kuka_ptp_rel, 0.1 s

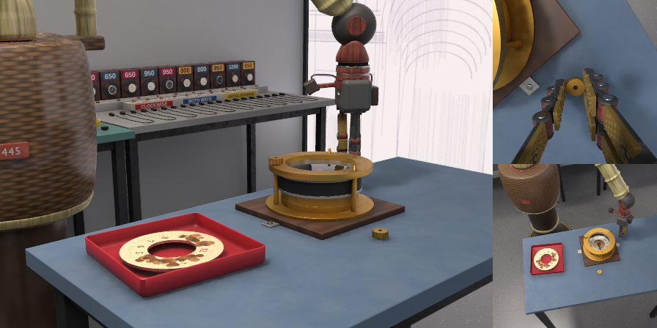R joints -62 51 30 61 0 37 -6, 360 618 40, 0 1 -100, -93 38 0, 22. Torso joints 404. Camera 1341 -67 334, -88 41 -23, 43 91 -1

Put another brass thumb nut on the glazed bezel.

PTP_REL {A1 0.01, A2 -1.36, A3 0.06, A4 0.94, A5 -0.03, A6 0.26, A7 -10.49}
GRIP(12.3)
